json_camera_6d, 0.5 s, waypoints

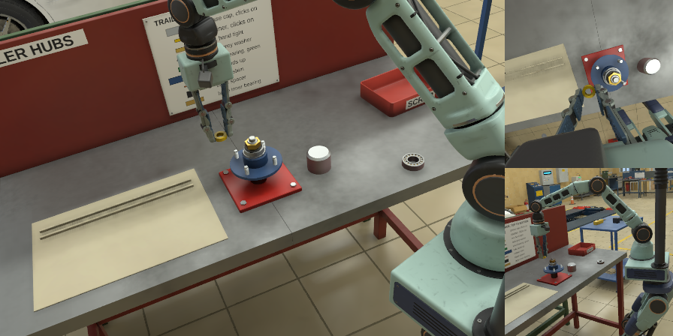R -74 -86 1054, 13 77 63, 92 -33 21, 28. Base. Camera 1619, -13 -77 -62
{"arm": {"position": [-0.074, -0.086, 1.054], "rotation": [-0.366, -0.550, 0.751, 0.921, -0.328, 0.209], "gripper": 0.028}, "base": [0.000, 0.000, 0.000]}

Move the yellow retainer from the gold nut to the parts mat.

{"arm": {"position": [-0.137, 0.010, 1.097], "rotation": [-0.366, -0.550, 0.751, 0.923, -0.318, 0.216], "gripper": 0.000}, "base": [0.000, 0.000, 0.000]}
